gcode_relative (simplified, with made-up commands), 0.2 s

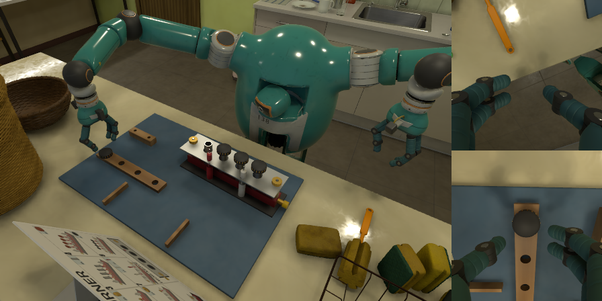R 431 -512 84, -1 1 -100, -98 19 1, 49, tips 0 -34 145, 12 33 147, -12 32 147. L 318 313 190, -1 0 -100, -64 -77 1, 37, tips 0 28 146, 12 -27 147, -12 -26 146. Base. Camera 970 66 683, -71 -21 -67, -31 95 2

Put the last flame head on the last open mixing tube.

T1 G91 G1 X-0.1 Y-3.5 Z-3.8 A-0.3 B-0.2 C-2.1 S49.6
T2 G91 G1 X0.0 Y0.0 Z0.0 A0.0 B0.0 C0.0 S37.2
